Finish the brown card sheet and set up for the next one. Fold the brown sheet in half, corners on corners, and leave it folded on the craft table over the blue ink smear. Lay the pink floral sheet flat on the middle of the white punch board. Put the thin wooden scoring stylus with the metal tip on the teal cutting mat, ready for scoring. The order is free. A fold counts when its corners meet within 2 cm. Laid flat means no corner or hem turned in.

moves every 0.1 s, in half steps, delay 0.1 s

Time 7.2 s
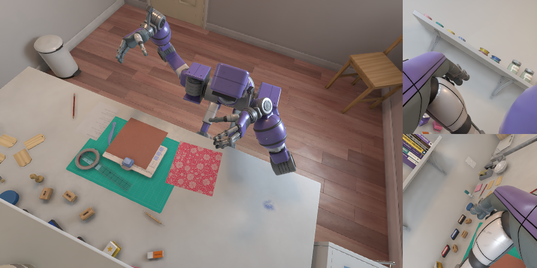C561 R438649425510518402402516493096t515488623i521606624m504606625r487607622e464706503 L523646336403518484493542591096t515512623i521394624m504394625r487393622e605701327

hold
Rm500498500
Ri498500500m500481499r500489501
Ri496500500m500456485r500458494
Ri495500500m502445462r502437467
Rm502460456r503450448
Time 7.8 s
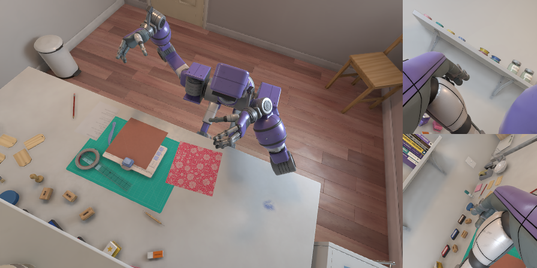C561 R438649425510518402402516493086t515488623i518605624m504572617r487576620e464706503 L523646336403518484493542591096t515512623i521394624m504394625r487393622e605701327

Ri498500500r502479458
Rr501496480
Rm500499494r500499493
Rm500500495r500500495
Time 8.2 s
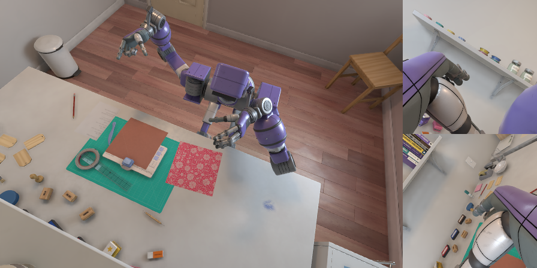C561 R438649425510518402402516493072t515488623i515605624m506543579r490540571e464706503 L523646336403518484493542591096t515512623i521394624m504394625r487393622e605701327

Rr500501496e486506490
Re465512475
Re449514461
Re447510456
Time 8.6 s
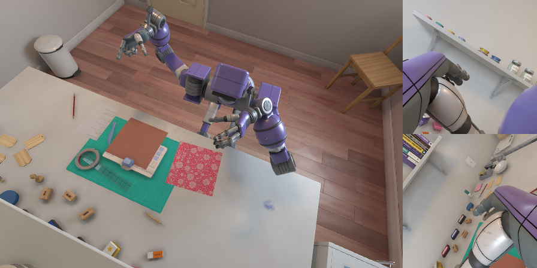C561 R438649425510518402402516493072t515488623i515606624m506544574r490540566e461707501 L523646336403518484493542591096t515512623i521394624m504394625r487393622e605701327

R500500496t500504501i500496501e451506456
R501504485503498503500t500510501i500491501e463504465
R503506469506496504500t500511501i500488501e472494472
R506508447511492507500t500511500i500487496
